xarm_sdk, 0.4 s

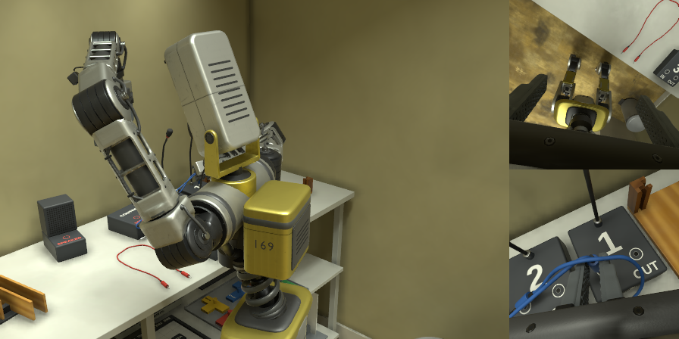R 502 -706 920, 61 -42 -67, -56 -83 0, 13. L 342 18 1321, 0 0 -100, 0 -100 0, 110. Base. Camera -415 1019 1688, 35 -87 -35, -93 -37 0
right.set_servo_cartesian([501.5, -705.9, 920.1, 179.6, -47.6, -34.1])
right.set_gripper_position(104)
left.set_servo_cartesian([341.9, 18.4, 1321.2, 179.9, 0.0, 0.0])
left.set_gripper_position(850)
base.move(0.0, 0.0, 0.0)

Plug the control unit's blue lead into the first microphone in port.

right.set_servo_cartesian([502.1, -715.2, 912.0, 179.8, -48.2, -35.3])
right.set_gripper_position(3)
left.set_servo_cartesian([341.2, 17.8, 1321.3, 180.0, 0.0, 0.0])
base.move(0.1, 0.0, 0.0)
